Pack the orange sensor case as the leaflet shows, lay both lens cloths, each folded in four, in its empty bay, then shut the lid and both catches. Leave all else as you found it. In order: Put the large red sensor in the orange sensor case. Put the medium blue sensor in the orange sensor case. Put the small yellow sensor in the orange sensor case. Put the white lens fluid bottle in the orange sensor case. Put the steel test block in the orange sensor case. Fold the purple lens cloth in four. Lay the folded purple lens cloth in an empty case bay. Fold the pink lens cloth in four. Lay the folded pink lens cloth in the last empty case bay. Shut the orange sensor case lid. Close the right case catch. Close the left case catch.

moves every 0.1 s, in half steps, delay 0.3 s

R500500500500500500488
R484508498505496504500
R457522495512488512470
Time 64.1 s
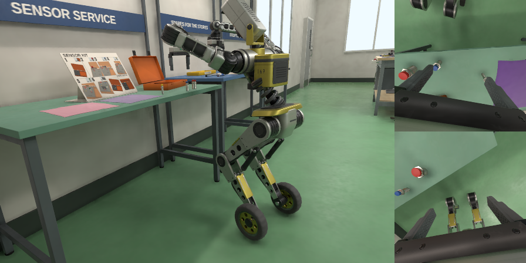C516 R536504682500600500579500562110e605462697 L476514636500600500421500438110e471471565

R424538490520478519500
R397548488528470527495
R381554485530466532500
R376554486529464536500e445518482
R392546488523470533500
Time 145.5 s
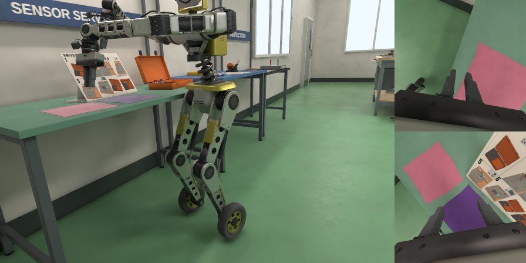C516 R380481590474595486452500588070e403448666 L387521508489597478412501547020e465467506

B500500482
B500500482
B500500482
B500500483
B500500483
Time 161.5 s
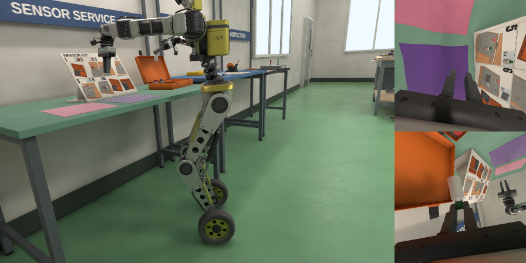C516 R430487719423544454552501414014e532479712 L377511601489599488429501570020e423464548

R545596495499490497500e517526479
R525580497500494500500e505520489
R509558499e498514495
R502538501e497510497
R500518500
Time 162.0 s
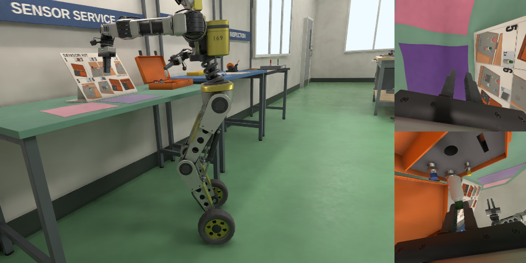C516 R445515717429544445561500421014e541488704 L377511601489599488429501570020e423464548

hold
R500500500
hold
R500500500
R503504499
R504508500
R504510500
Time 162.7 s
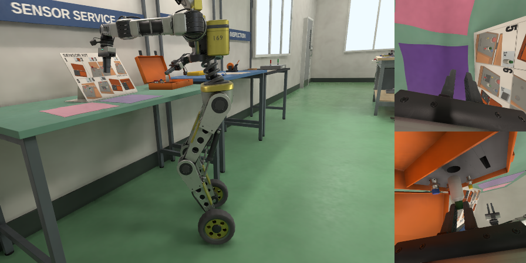C516 R446522718429544445562500421014e541490703 L377511601489599488429501570020e423463548

R504508500
R504510500
R503512499
R500512500
R500512500
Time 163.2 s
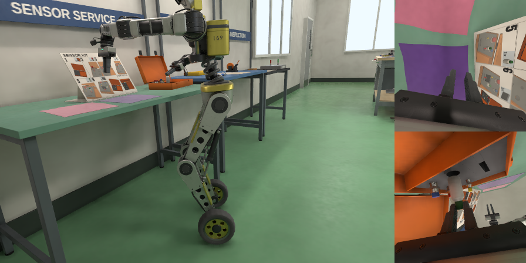C516 R447524717429544445562500421014e541491703 L377511601489599488429501570020e423463548

R500512500
R500510500
R500510500
R500512500
R500512500
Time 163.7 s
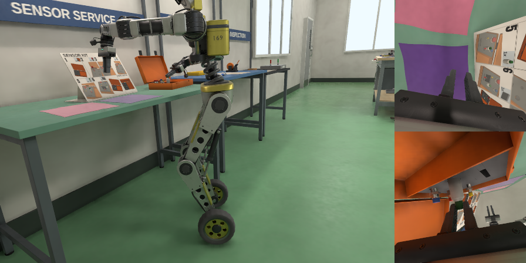C516 R447527717429544445562500421014e541491703 L377511601489599488429501570020e423463548

R500512500
R500512500
R500512500
R500510500
R500510500
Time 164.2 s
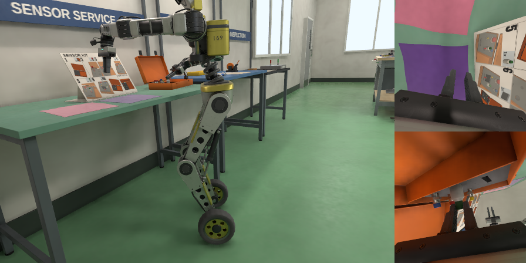C516 R447530717429544445562500421014e541492702 L377511601489599488429501570020e423463548

R500512500
R500510500
R500508500501500498500
hold
R500502500500500500500
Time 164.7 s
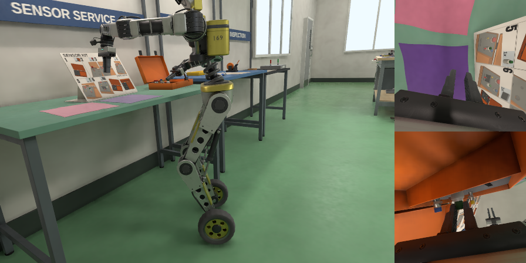C516 R447533717429544445562500421014e540493702 L377511601489599488429501570020e423463548

hold
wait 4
R500502500501500498510
hold
R500500500501500498507
R500496500
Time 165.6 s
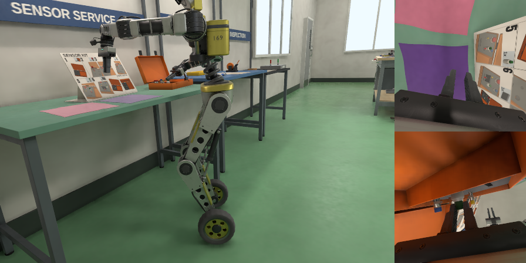C516 R447533717429544445562500421014e540493702 L377511601489599488429501570020e423463548

hold
hold
hold
R500498500 L500496500
R500486500e500486500 L500486500e500486500
R500468500e500470500 L500468500e500468500
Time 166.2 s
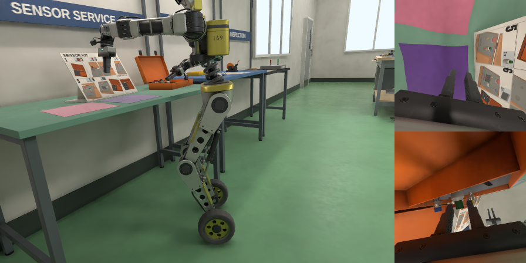C516 R447532717430545445562500421029e540493703 L377511601489599488429501570020e423463548

R500456500e500458500 L500456500e500458500
R500454500e500456500 L500454500e500456500
R500458500e500458500 L500460500e500458500
R500472500e498466499 L500470500e500466500
R500488500e498482499
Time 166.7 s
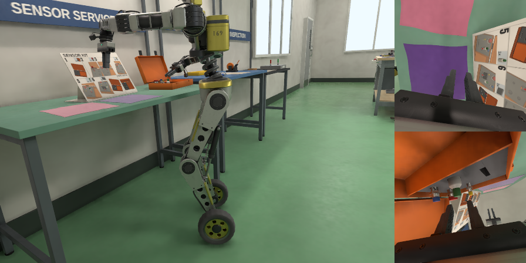C516 R447525717430545445562500421029e540487703 L377504601489599488429501570020e423458548

hold
hold
hold
hold
R491474490499492502500
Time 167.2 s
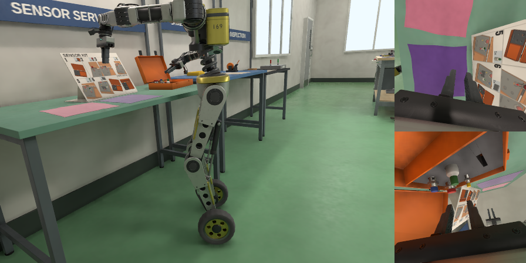C516 R447520717430545445562500421029e540480703 L377499601489599488429501570020e423451548

R478446480499484502500
R459424468500476500500
R444412462503472499506
R433410464503472497500e433460546
R425412467504476495506e423458544
R416418474507484494500
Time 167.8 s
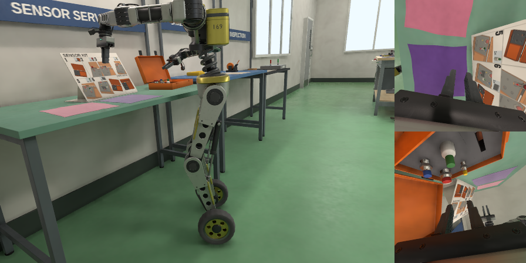C516 R442510714436544438570500428029e536476707 L377499601489599488429501570020e423451548

R410422478509492493505
R404428486512502492500
R398436495515512491506
R392446505516524487500
R387452516518536483506
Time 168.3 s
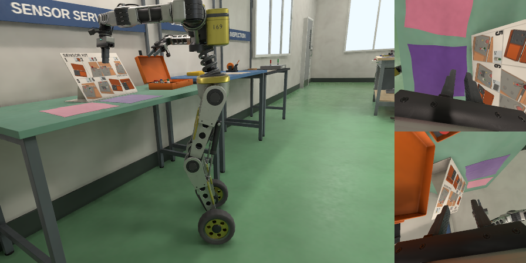C516 R421487706451551430582500442046e516463718 L377499601489599488429501570020e423451548

R387464527518550482500
R393476534519560480506e430444486
R408488540515564480500e434442481
R420496543513566479504e434452477
R432506543508568480500
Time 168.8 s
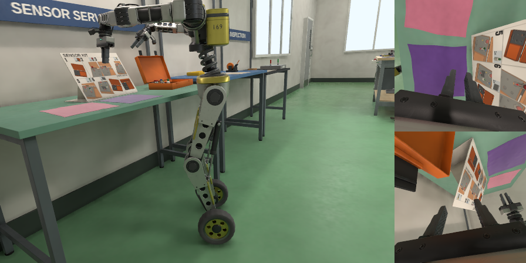C516 R392473708444567452564499424058e493446720 L377499601489599488429501570020e423451548

R444514542504568480504
R455520542503568482500
R462526540501570483500e433490464
R469532539498570484500
R476538538497570486500
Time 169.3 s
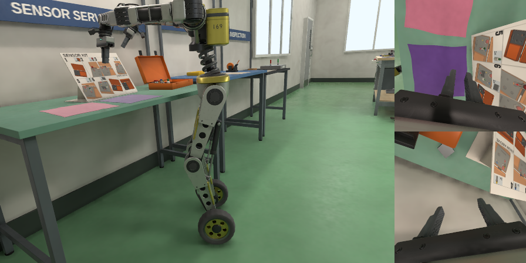C516 R373472717442581490516499401072e474433714 L377499601489599488429501570020e423451548

R482540534496568488500
R486546529494568489500
R494560526495568491500
R500572522496566494500
R503568514497548497500
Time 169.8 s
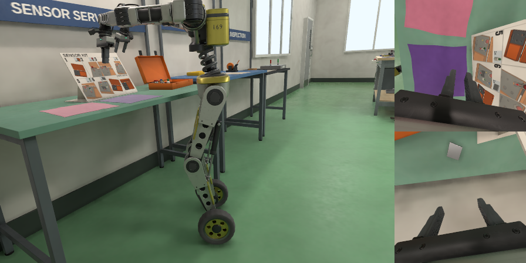C516 R363481727461589522449499414072e456432702 L377499601489599488429501570020e423451548

R504556506500528500500
R503532503
R502510501500502500500
R500500500
hold
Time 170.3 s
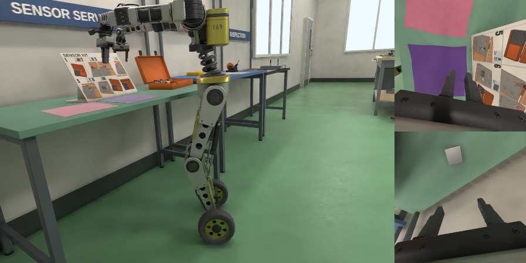C516 R363498732479592533414500448072e443442691 L377499601489599488429501570020e423451548

R500502500
R500516500
R500532500
R500548500498500499500
R499560497
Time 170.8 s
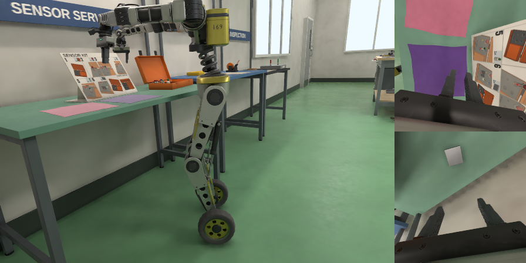C516 R363499732480592534414500449072e443442691 L377499601489599488429501570020e423451548

R498566495
R499566493
R501566492499500497500
R502566490
R504566484
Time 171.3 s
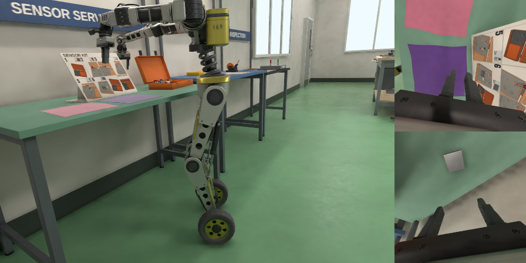C516 R363513731480592533414500449072e441449690 L377499601489599488429501570020e423451548

R507560483
R505548487
R504532491
R501516492
R503504499
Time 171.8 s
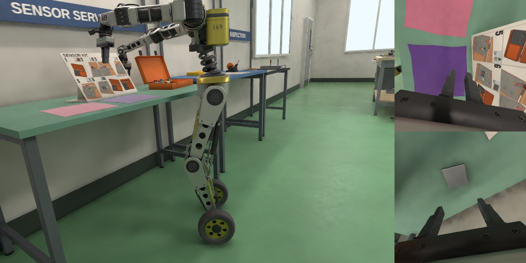C516 R364529728481593532414500449072e440459687 L377499601489599488429501570020e423451548

hold
R500500500
hold
R501506498
R502514494
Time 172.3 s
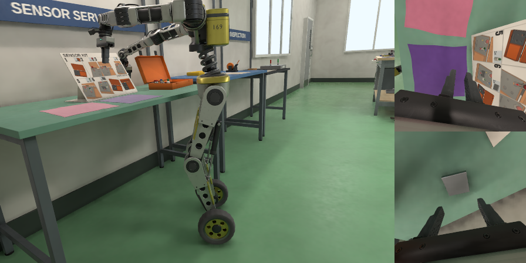C516 R364535727481593532414500449072e440461687 L377499601489599488429501570020e423451548

R506522492
R506526492500500500497
R508530492
R506530492
R505530493
R505528493
